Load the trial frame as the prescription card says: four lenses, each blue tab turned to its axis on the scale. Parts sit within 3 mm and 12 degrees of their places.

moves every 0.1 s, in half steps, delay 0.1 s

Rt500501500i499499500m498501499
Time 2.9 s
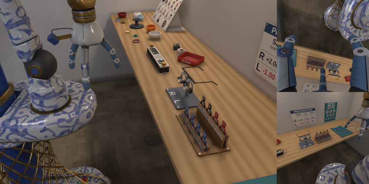C533 R465581406500600500500500600142t500418647i571541647m429541647e393511442

Ri496498501m486508492
Rt500520506i483490505m484509490
Rt500525507i483490505m485509490
Rt500525506i483490504m486508489
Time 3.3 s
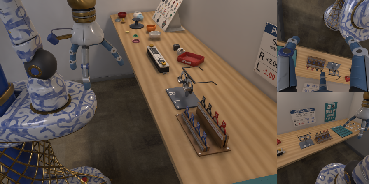C533 R465581406500600500500500600142t500430651i561535650m416548639e393511442

Rt500519502i483490502m488507489
Ri483490501
Rt500507499i484491499m495503494
Rt500506499i488493499m495503494
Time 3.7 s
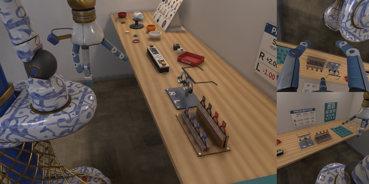C533 R465581406500600500500500600120t500453654i540523653m405555630e393511442

Rt500507499i491495498
Rt500507498i493496497
Rt500506498i495497497
Rt500506497i495497497
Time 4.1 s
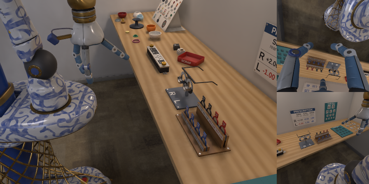C533 R465581406500600500500500600107t500462652i528516650m402557626e393511442

Rt500507497i496498497
R509502504t500508496
R522508509t500506497
R543516516500502500500
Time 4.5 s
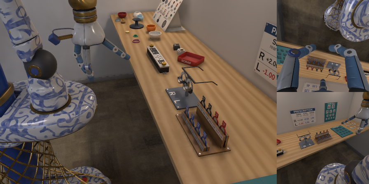C533 R466581407500600500500500600097t500471648i523514646m402557626e394511442

R562524525500504498500
R579530531500506498500
R588532535500508498500
R594534539501508496500
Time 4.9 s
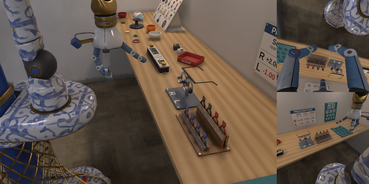C533 R480587412500600500504500600096t500473647i523513646m402557626e404510442

R596536539501510496500
R596536539501510496500
R596536537501510494500
R596534537501510494500
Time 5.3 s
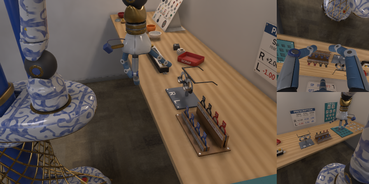C533 R501594420501600501511499599096t500473647i523514646m401557626e423511443

R596534537501512494500
R597536540501512494500
R596536539501512494500
R594534539501512494500
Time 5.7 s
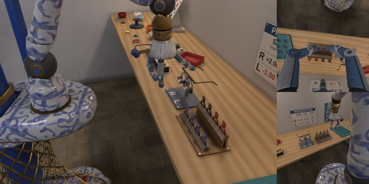C533 R521602428504600501519498598096t500473647i523514646m401557626e441516444

R596534537501510494500
R596536539501510496500
R596536539501510496500
R596536539501508496500
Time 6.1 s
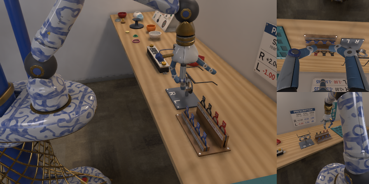C533 R541610435505600502527497596096t500473647i523514646m401557626e458525447

R594536537501508494500
R588540535499508494500
R579546531
R566554524500502498500
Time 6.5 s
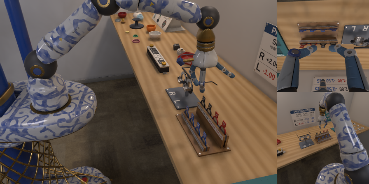C533 R561618443508600501532496595096t500473647i523514646m401557626e474540449

R554558515
R537550509
R523536506
R512522503
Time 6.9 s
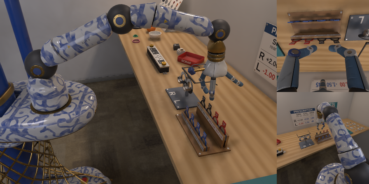C533 R571629446507600501533496594096t500473647i523514646m401557626e485556449

R506508501
R502502500500500498500
R500498500
hold
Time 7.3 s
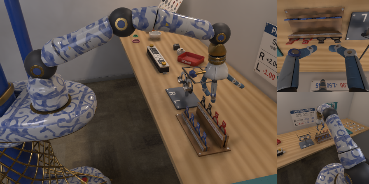C533 R572631446508600502533496594096t500473647i523514646m401557626e486558449

hold
hold
R499512498
R499526494
R500536492
